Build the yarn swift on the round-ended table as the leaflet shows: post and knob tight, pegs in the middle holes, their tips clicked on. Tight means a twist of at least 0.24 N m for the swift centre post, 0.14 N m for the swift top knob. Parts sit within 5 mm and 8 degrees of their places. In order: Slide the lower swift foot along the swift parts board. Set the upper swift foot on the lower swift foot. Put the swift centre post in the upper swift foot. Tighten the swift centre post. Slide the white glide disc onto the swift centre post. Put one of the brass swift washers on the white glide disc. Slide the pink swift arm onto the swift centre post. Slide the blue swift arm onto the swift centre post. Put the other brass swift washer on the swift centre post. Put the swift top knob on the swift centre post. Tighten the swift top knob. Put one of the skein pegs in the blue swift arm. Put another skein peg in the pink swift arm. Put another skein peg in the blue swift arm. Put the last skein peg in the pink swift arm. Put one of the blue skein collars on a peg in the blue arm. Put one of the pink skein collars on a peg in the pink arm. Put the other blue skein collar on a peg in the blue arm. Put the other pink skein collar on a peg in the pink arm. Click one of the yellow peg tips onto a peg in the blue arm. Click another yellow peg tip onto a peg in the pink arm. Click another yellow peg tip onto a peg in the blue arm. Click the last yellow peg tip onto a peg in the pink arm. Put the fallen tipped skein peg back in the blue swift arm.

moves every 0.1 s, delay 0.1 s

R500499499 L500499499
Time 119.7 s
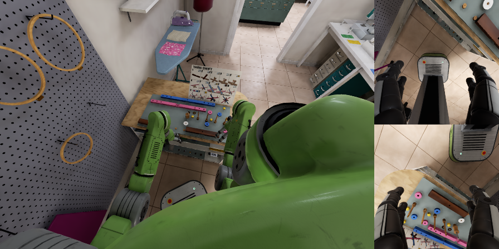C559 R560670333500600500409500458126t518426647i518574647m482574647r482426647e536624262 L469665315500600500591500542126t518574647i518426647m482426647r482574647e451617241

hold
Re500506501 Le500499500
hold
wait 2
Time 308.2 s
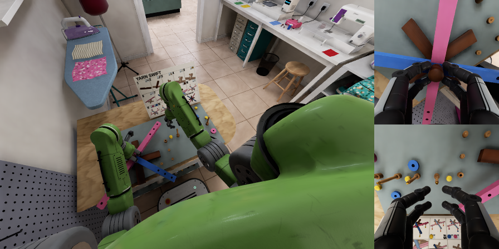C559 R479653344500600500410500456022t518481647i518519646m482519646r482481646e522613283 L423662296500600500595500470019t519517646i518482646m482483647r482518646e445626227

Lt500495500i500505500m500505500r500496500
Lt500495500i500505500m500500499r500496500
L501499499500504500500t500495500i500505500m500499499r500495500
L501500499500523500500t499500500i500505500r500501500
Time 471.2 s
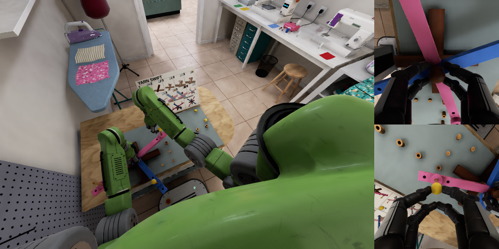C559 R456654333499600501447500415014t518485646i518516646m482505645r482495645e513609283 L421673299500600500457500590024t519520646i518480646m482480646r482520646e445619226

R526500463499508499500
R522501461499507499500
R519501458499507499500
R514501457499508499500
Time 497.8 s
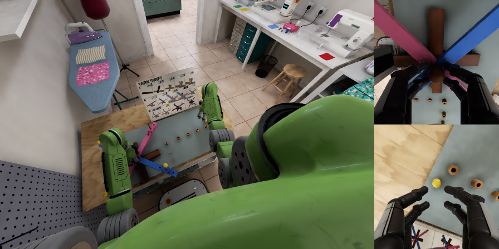C559 R528685378500600500442500419031t518476646i518523646m482523646r482477647e534621301 L421675298500600500457500590025t519520646i518479647m482479647r482520647e445620226

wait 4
R499499499
hold
hold
hold
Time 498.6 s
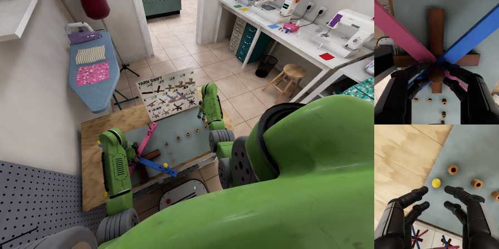C559 R528685378500600500442500419031t518476646i518523646m482523646r482477647e534621301 L421675298500600500457500590025t519520646i518479647m482479647r482520647e445620226

R501510498e500507501 Le500505501
R501521498e500509501
R501523498499500499500e500508502
R500516500
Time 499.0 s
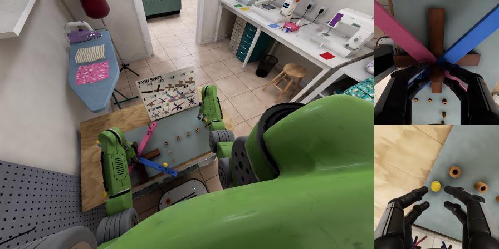C559 R528690378500600500442500419031t518476646i518523646m482523646r482477647e534621301 L421672299500600500457500590025t519520646i518479647m482479647r482520647e445620226

R500511499
R500505499
hold
hold
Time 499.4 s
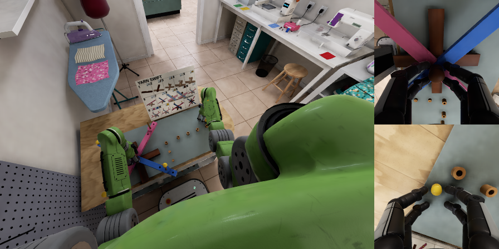C559 R528693378501600499442500419031t518476646i518523646m482523646r482477647e534622301 L421672298500600500457500590025t519520646i518479647m482479647r482520647e445620226

hold
Rr500501500
Rt500504500i500496500m500496500r500505500
hold
Rt500504500m500496500r500505500
Rt500504500i500496500m500496500r500505500
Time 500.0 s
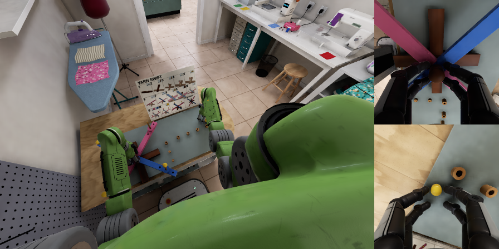C559 R528693378500600500442500419024t518480646i518520646m482520646r482481647e534622301 L421672298500600500457500590025t519520646i518479647m482479647r482520647e445620226

Rt500504500m500496500r500505500
Rt500504500i500496500m500496500r500505500
Rt500499500i500501500m500496500r500505500
Rm500496500r500505500
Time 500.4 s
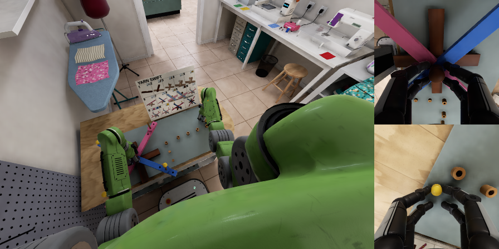C559 R528693378500600500442500419019t518483647i518518646m482516646r482486647e533622301 L421672298500600500457500590025t519520646i518479647m482479647r482520647e445620226

Rm500496500r500505500
Rm500496500r500505500
Rm500496500r500505500
Rm500495500r500505500
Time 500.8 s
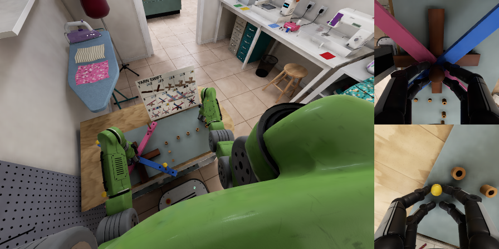C559 R528693378500600500442500419021t518481646i518519646m482511646r482492647e534622301 L421672298500600500457500590025t519520646i518479647m482479647r482520647e445620226

Rm500495500
Rm500495500
Rt500505499i500493498m500493497r500509496
Rt500516494i500478491m500479488r500523487
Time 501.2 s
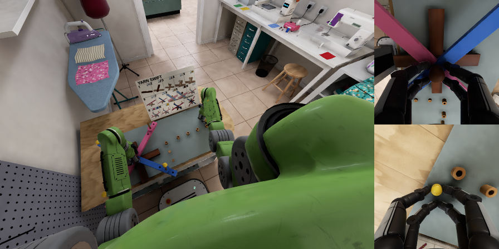C559 R528693378500600500442500419021t518482646i518519646m482507647r482494647e534622301 L421672298500600500457500590025t519520646i518479647m482479647r482520647e445620226

Rt500524488i500466482m500467477r500535476
R500497499t500525486i500465480m500465475r500536473 L500500499t500498500i500502500m500502500r500498500
R498486499t500525487r500536474 L500502499t500497499i500506498m500506498r500494498
R493475498m500466476 L500503499t500499500i500502500m500502500r500499500
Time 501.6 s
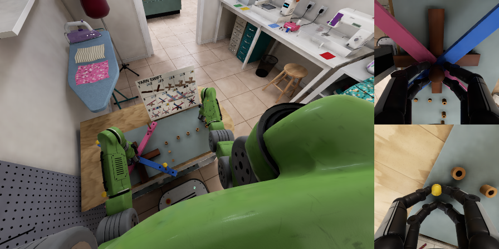C559 R528692377500600499442500419014t518485645i518516645m482506646r482496646e533621301 L421673298500600500457500590023t519519646i518480647m482480647r482519646e445620226

R478471494t500524488 L500504499t500497500i500505499m500505499r500495499
R462473488 L499504499t500500501i500499501m500498501r500502501
R452475487500499500500 L499505498t500501501i500498501
R448477487 L499507498
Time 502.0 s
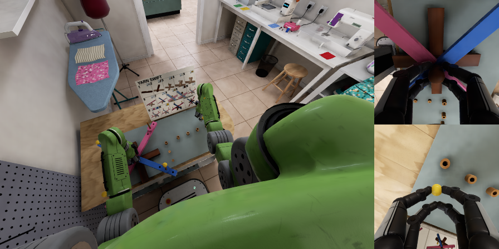C559 R517681375501600500442500419014t518485645i518516645m482506646r482496646e529620299 L421673299500600500457500590018t519517646i518484646m482483646r482516646e445620226

R447479487 Li500497501m500497501
R447479487500499501500 Lt500503501i500496502r500503501
R447478487 Lm500497502
R448478486 Lr500504502
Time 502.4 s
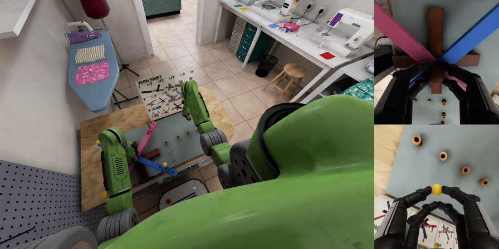C559 R495672370500600501443501418014t518485645i518516645m482506646r482496646e521617298 L421673299500600500457499590018t519517646i518483646m482483646r482516646e445620227

R448478486499499500500 Li500496502m500496502
R448478486 Lt499504501i500495502r500505502
R448478486
R448479486500499501500 Li500494502m500495502
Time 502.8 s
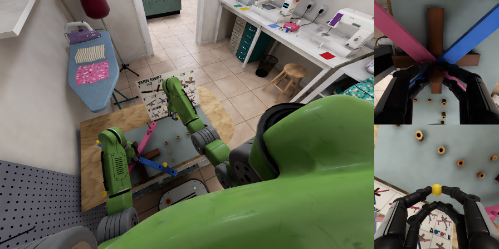C559 R473663364501600500444501417014t518485645i518516645m482506646r482496646e511612300 L421673299500600500457500590019t518518646i518483646m482483646r482517646e445620227

R448479486 Lt500504501r500506501
R448478487500499501500
R448477487 Li500494502m500495502
R449478486500499501500 Lr500505501
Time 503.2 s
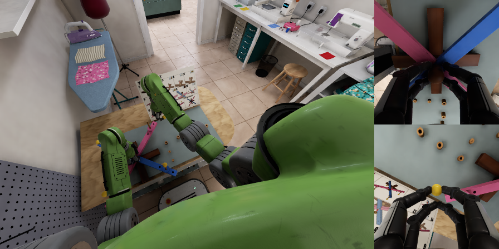C559 R451654358500600501445501416014t518485645i518516645m482506646r482496646e499606302 L421673299500600500457499590020t518519646i518483646m482483646r482519646e445620227

R450479486 Li500493502m500494502r500505501
R455483488500499501500 Lr500504502
R468495492 Lm500494503
R482506495 Lt501501501i500497502m500498502r500502501
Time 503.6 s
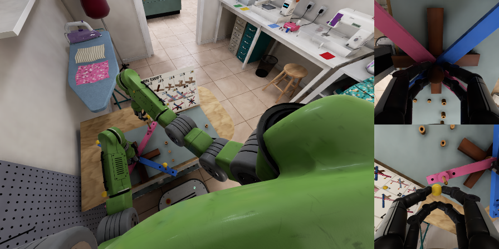C559 R431646353500600500446500416014t518485645i518516645m482506646r482496646e488598303 L421673299500600501457499590021t518519646i518482646m482482646r482520646e445620226

R492509497 Lt500496499i500505499m500505499r500495499
R497505499 Lt500493498i500509497m500509497r500491497
Li500508498m500508498r500492498
Lt500497499i500504499m500504499r500497499
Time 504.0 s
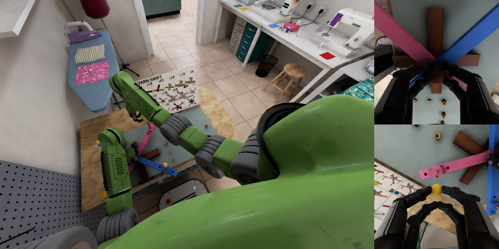C559 R428649352500600501446500416014t518485645i518516645m482506646r482496646e487599303 L421673299500600500457500590013t518515645i518486645m482486645r482514645e445620226

Lt500500501i500501501m500500501r500502501
Lt500503502i500497502m500496502r500506502
hold
hold
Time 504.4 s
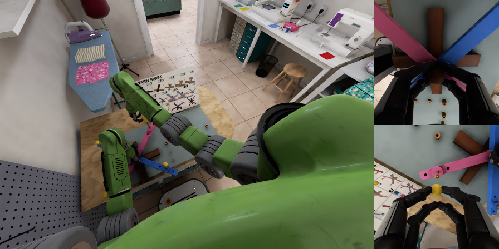C559 R428649352499600501446500416014t518485645i518516645m482506646r482496646e487599303 L421673299500600501457499590012t518514645i518486645m482487645r482514645e445620226

R501500500 Li500497501
hold
hold
R500500500
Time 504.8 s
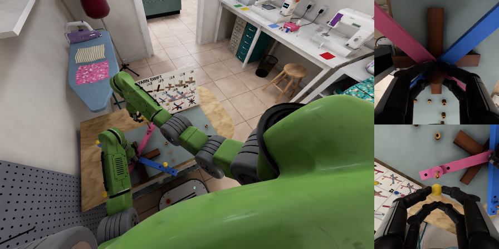C559 R428649352499600501446500416014t518485645i518516645m482506646r482496646e487599303 L421673299500600501457499590012t518514645i518486645m482486645r482515645e445620226

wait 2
R506501497
R512502495499500499500
R513503494
R509502496
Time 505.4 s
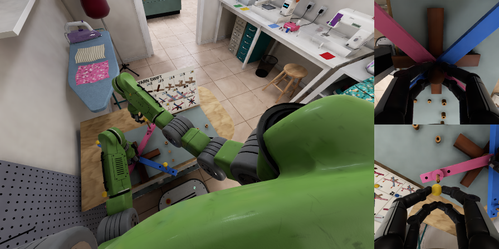C559 R432650351500600500446500416014t518485645i518516645m482506646r482496646e489601302 L421673299500600501457499590012t518514645i518486645m482486645r482515645e445620226

R505504498
R502505499
R500504499
R500503499
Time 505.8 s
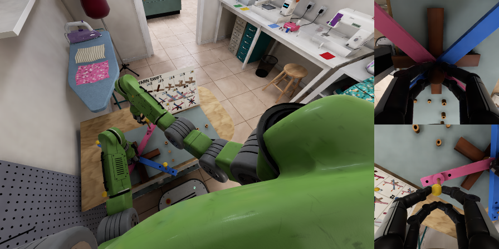C559 R433652350500600500446500416014t518485645i518516645m482506646r482496646e491603301 L421673299500600501457499590012t518514645i518486645m482486645r482516645e445620226

R500503498
R500503496
R499502495
R499501496
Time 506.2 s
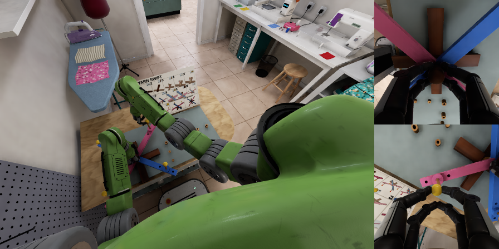C559 R433653349500600500446500416014t518485645i518516645m482506646r482496646e491604301 L421673299500600501457499590013t518514646i518486645m482486645r482516646e445620226

R499501496
R499501496
R499501496
R499501496
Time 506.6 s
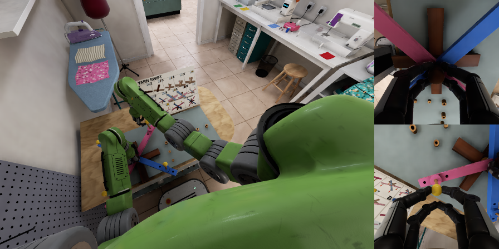C559 R432653348500600500446500416014t518485645i518516645m482506646r482496646e490604300 L421673299500600501457499590013t518514646i518486645m482486645r482516646e445620226

hold
hold
R501501501
R501501502
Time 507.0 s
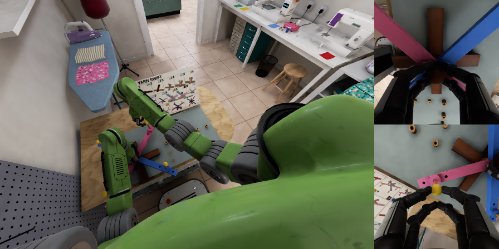C559 R432653347500600500446500416014t518485645i518516645m482506646r482496646e490604300 L421673299500600501457499590013t518514646i518486645m482486645r482516646e445620226

R501500503
R501500504
hold
hold
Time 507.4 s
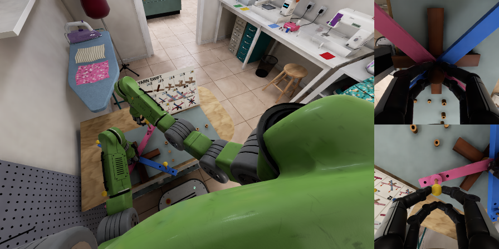C559 R433653349500600500446500416014t518485645i518516645m482506646r482496646e490604301 L421673299500600501457499590013t518514646i518486645m482486645r482516646e445620226

hold
R501503500
R501505500
R501507499
R500507499e500500499
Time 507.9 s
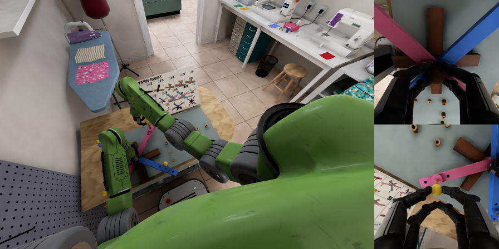C559 R433654349500600500446500416014t518485645i518516645m482506646r482496646e491604300 L421673299499600501457499590013t518515646i518486644m482487645r482517646e445620226

R500507499
R500507500
R500508500
R500508500
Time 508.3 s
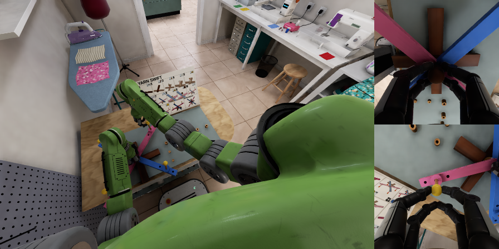C559 R433657349500600500446500416014t518485645i518516645m482506646r482496646e490605301 L421674299499600500457499590013t518515646i518487644m482487645r482518646e445621227

R500508499
R500508498
hold
R501507499
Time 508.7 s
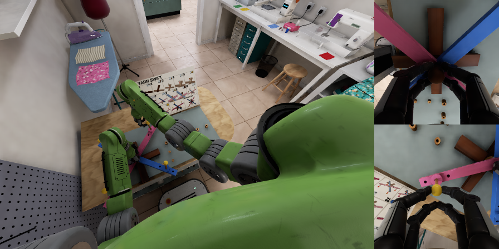C559 R432658349500600500446500416014t518485645i518516645m482506646r482496646e490605301 L421674300499600500457499590012t518515646i518487644m482487645r482518646e445621227

hold
hold
hold
hold
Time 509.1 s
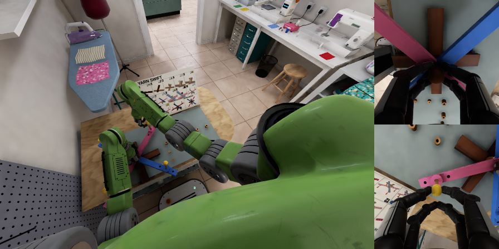C559 R433658349500600500446500416014t518485645i518516645m482506646r482496646e491606301 L421674299499600500457499590012t518515646i518487644m482487645r482518646e445621227

R500500499 L500502498t500503501
R500497499 L500498498t500504501i500495503m500495502r500501500
R500494499 L500497499t500504500i500493502m500494501r500502500
R501491498 Lt500503500
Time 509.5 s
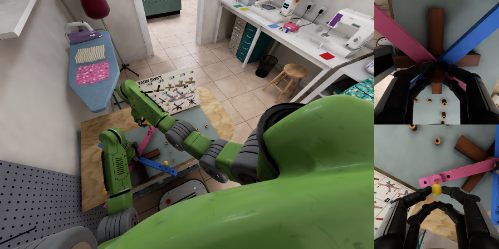C559 R433657349501600499446500416014t518485645i518515645m482506646r482496646e491605300 L421673299500600500457500590017t518518647i518485646m482483647r482519647e445620226

R502491498 L501499498i500495501m500497500
R501493499 Li500498500
R498496500
R495498501
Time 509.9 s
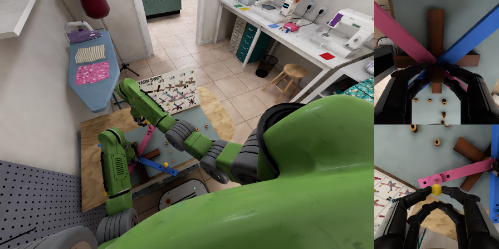C559 R433654349500600500446500416014t518485645i518515645m482506646r482496646e491604300 L421673298500600500457500590025t518520646i518479646m482480647r482520647e445620226

R495500501
hold
R503499499
R507499498
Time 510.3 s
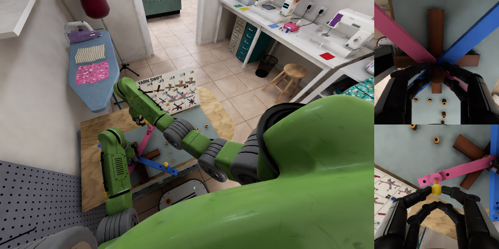C559 R431654349501600500446500416014t518485645i518515645m482506646r482496646e490603300 L422673298500600500457500590025t518520646i518479646m482480647r482520647e446620226

R509499497
R509499497
R508500498
R505500498
